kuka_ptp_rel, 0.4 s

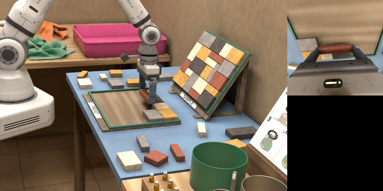R joints 33 28 117 -1 35 -8, 448 -258 58, 0 -1 -100, 42 91 -1, 102. Torso joints 423. Camera -619 -1353 661, 64 67 -37, 73 -68 5

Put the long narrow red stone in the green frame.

PTP_REL {A1 0.11, A2 2.04, A3 -0.04, A4 0.44, A5 -1.56, A6 -0.97}
GRIP(94.0)
